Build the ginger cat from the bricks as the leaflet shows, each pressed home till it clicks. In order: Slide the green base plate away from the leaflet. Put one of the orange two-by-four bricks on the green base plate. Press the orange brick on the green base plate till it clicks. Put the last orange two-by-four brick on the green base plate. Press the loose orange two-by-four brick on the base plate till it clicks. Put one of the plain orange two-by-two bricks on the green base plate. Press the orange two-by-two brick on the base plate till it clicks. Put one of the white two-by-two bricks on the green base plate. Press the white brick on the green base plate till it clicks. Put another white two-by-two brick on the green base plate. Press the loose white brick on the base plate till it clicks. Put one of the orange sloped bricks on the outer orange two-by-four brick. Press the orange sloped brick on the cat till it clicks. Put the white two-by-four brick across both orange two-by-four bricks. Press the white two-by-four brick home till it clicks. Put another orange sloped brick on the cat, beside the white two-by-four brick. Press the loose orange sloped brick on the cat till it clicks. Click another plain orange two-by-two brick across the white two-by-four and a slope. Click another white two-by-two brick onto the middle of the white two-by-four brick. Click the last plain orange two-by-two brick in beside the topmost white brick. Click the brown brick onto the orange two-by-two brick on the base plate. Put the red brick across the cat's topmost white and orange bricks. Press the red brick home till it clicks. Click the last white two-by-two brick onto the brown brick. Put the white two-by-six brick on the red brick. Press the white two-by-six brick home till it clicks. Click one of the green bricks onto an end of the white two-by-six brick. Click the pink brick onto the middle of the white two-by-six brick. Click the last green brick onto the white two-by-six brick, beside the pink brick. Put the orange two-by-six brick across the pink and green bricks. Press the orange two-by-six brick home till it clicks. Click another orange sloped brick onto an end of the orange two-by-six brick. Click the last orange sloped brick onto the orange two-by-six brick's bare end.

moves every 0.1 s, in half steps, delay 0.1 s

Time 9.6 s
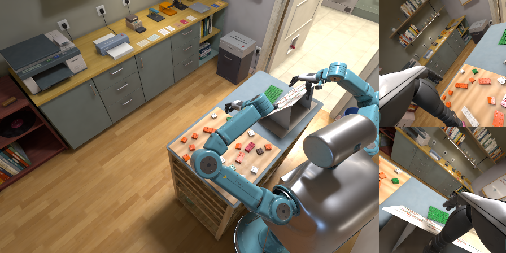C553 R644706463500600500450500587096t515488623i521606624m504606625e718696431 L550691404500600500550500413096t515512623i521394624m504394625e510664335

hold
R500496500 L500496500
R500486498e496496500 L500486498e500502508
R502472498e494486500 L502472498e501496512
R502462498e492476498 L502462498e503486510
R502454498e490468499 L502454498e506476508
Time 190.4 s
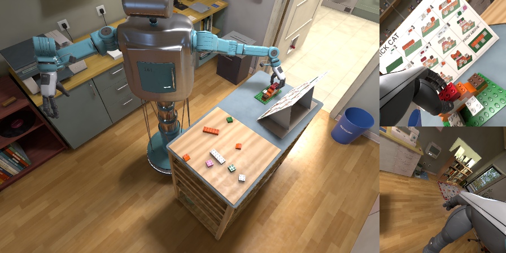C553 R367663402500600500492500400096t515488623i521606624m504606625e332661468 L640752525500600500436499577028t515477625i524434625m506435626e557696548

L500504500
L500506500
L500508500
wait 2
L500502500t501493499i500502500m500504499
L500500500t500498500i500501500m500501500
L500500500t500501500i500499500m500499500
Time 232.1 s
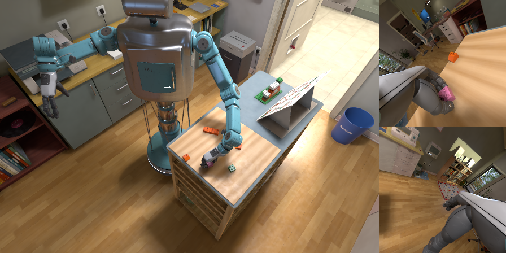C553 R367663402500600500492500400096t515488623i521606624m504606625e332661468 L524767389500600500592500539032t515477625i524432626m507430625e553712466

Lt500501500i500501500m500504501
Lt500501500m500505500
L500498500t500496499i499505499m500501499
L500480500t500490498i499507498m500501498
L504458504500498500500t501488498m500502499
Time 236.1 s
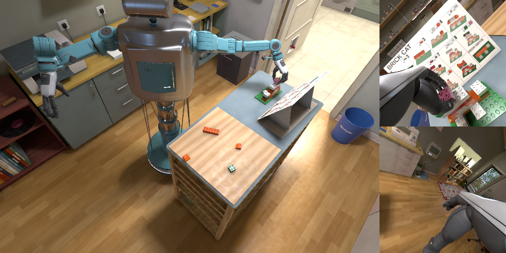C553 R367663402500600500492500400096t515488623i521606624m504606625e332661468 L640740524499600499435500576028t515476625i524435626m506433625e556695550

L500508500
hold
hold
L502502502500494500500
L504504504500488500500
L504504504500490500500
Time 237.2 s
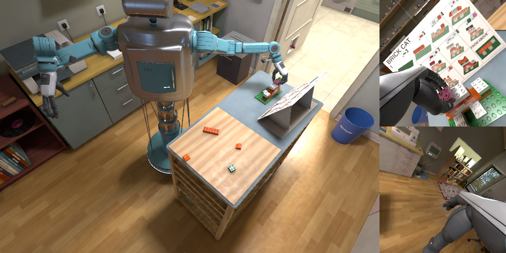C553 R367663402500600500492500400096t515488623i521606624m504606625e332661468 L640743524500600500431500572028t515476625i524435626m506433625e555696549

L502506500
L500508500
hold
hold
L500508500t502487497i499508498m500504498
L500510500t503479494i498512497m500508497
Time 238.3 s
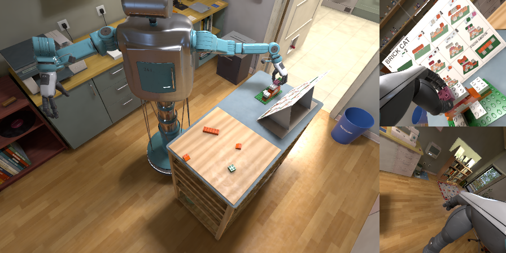C553 R366663402500600500492500400096t515488623i521606624m504606625e332661468 L641744524500600500431500572026t515476624i523436626m507434624e556697548

hold
hold
L500510500t502477494i498512497m499509497
L500500500t501492498i499504499m500503499
L500500500t500501500i500499500m500499500
Lt500501500i500499500
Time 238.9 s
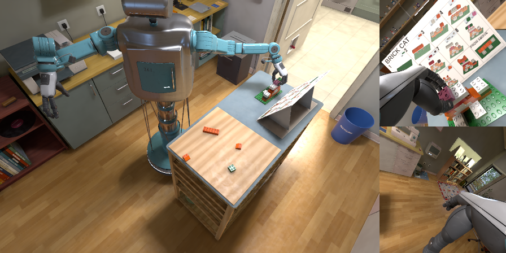C553 R367663402500600500492500400096t515488623i521606624m504606625e332661468 L641744524500600500431500572027t515476624i524435626m506434625e556697548

Lt500501500i500498500m500498500
L500498500t500501500i500498500m500498500
L500480500t500505500i500493500m500494500
L496458496t501511499i500487499m500489500
L475448473500502500500t501508500
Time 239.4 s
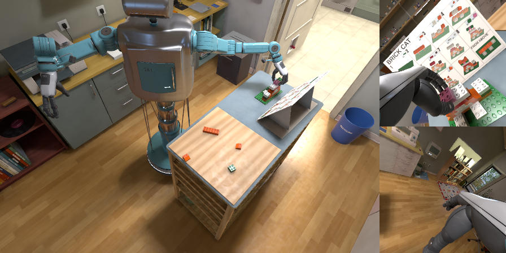C553 R367663402500600500492500400096t515488623i521606624m504606625e332661468 L641741524500600500431500572037t515481624i524429626m507429625e555696549

L453454446500504500500t500504500i500493500m500493501
L436472425500504500500
L427492416500504500500m500499500
L427502412498506500500
L427502412498506500500
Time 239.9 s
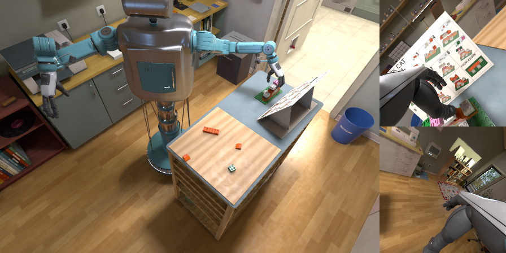C553 R367663402500600500492500400096t515488623i521606624m504606625e332661468 L626734507500600501433500574053t515487624i524420626m507420625e548698553

L429504412500506502500
L431506410500506502500e485530481
L433506407498506502500
L433506407498506500500
L433508409500506500500
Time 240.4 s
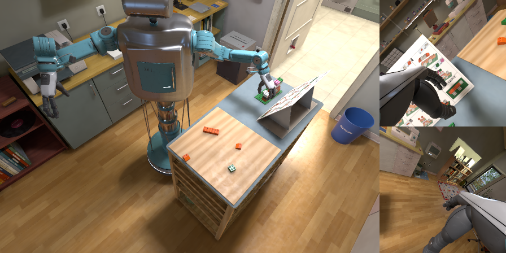C553 R367663402500600500492500400096t515488623i521606624m504606625e332661468 L607735483500600500437500577053t515487624i524420626m507420625e542705549

L435510407500506500500
L439510405500506502500
L439512405498506502500
L441512403498506500500
L441514403500506500500
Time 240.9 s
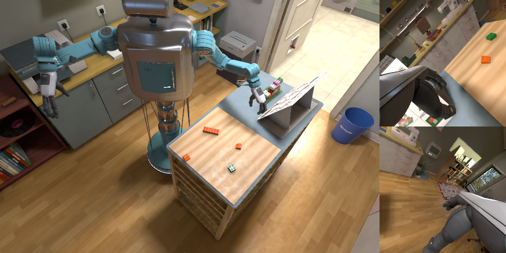C553 R367663402500600500492500400096t515488623i521606624m504606625e332661468 L590738459500600500441500581053t515487624i524420626m507420625e544713539

L445514403500506500500
L445516403500506500500
L447518401500506500500
L449518401498506500500
L451518400498506500500
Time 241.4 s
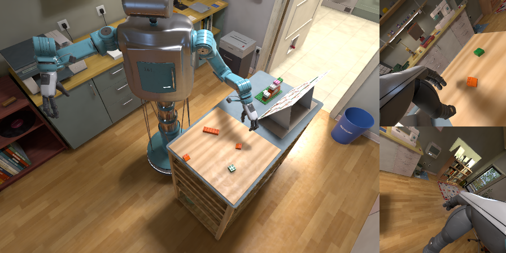C553 R367663402500600500492500400096t515488623i521606624m504606625e332661468 L576742432500600501445500584053t515487624i524420626m507420625e548720520

L451520400500506500500
L453522398500506500500
L455522398498506500500
L457522398498506502500
L457524398498506502500
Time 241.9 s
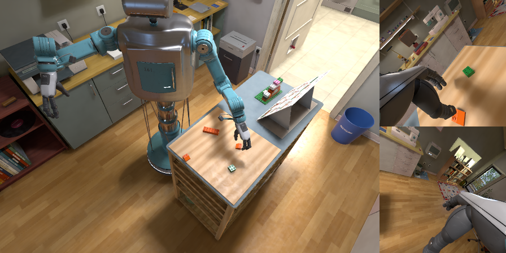C553 R367663402500600500492500400096t515488623i521606624m504606625e332661468 L563748405500600500449500586053t515487624i524420626m507420625e547724497

L459528400498506500500
L461532406
L472536431500504500500
L484538463
L493526486
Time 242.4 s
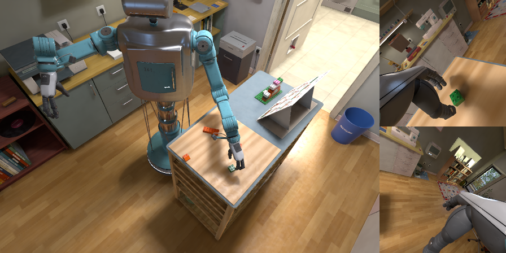C553 R367663402500600500492500400096t515488623i521606624m504606625e332661468 L554756383500600501453499588053t515487624i524420626m507420625e540723476

hold
hold
hold
L500518500t500495500i500505500m500505500
L500534500
L500540502t500495500i500505500m500505500
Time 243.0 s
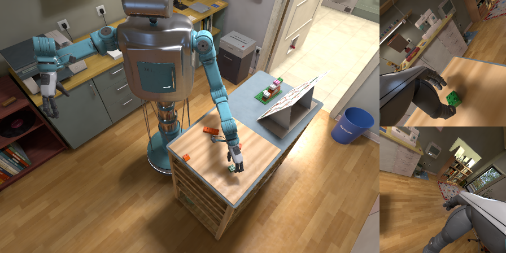C553 R367663402500600500492500400096t515488623i521606624m504606625e332661468 L553759382500600500453500588051t515486624i524421626m507421625e539723475

L500536502t500496500i500506500m500505500
L500526502t500496500i500506500m500504500
L500516500t500496500i500506500m500505500
Lt500496500i500506500m500505500
Lt500496500i500506500m500504500
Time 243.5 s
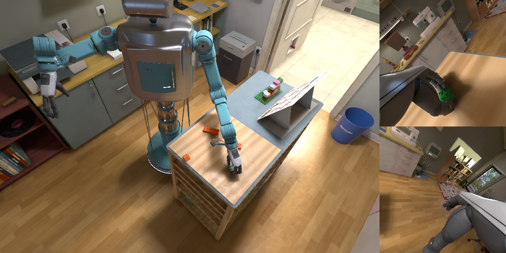C553 R367663402500600500492500400096t515488623i521606624m504606625e332661468 L553767382500600500453500588035t515479624i524430626m506429625e538724476

Lt500496500i500507499m500505500
Lt500501500i500502499m500505500
Lt500498499i500503499m499500500
L500498500t501493498i499503499m500500499
L500480500t501488498i499505499m500501499
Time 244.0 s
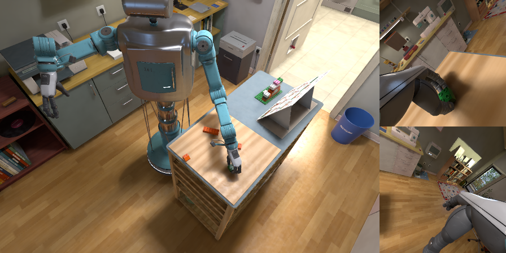C553 R367663402500600500492500400096t515488623i521606624m504606625e332661468 L553767382500600500453500588030t515479625i524435625m506434625e538724476

L502458504t501490499m500503499
L515438525
L531432550500498500500t501492499
L544444574500496500500
L551460587500496500500
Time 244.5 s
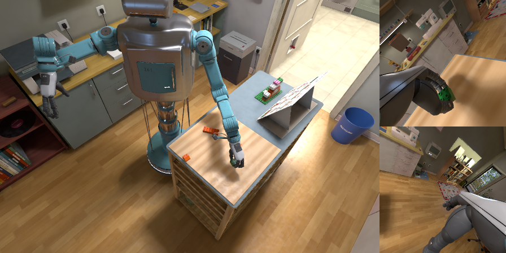C553 R367663402500600500492500400096t515488623i521606624m504606625e332661468 L556756387500600500453500588028t515477624i524435626m506433625e542723480

L555470593500496500500
L555472593500496500500
L555474593502496502500
L555474595502496500500
L555476595502494500500
